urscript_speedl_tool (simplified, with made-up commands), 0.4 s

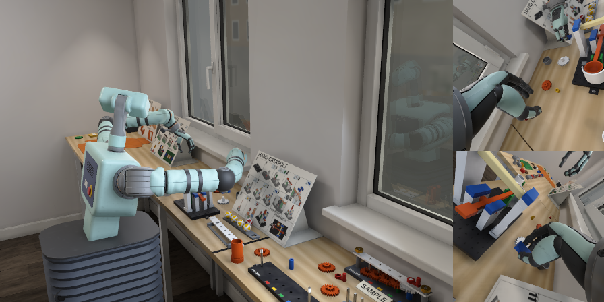R -28 725 1897, 0 100 -1, -45 1 89, 11, tips 14 29 104, 19 53 104, 3 52 103. L -227 598 2141, 0 100 0, -100 0 5, 28, tips 13 -19 104, 17 -60 105, 4 -60 105. Base. Camera 816, -1 27 96, 100 3 0

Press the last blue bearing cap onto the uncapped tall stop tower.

right: speedl(in_tool([0.007, 0.018, -0.130, 0.02, 0.04, 0.68]), a=5)
right: rq_move(255)
right: set_thumb([0.000, 0.000, 0.000])
right: set_index([0.000, 0.000, 0.000])
right: set_middle([0.000, 0.000, 0.000])
left: speedl(in_tool([0.000, 0.000, 0.000, 0.00, 0.00, 0.00]), a=5)
left: rq_move(167)
left: set_thumb([0.000, 0.000, 0.000])
left: set_index([0.000, 0.000, 0.000])
left: set_middle([0.000, 0.000, 0.000])
set_base([0.000, 0.000, 0.000])
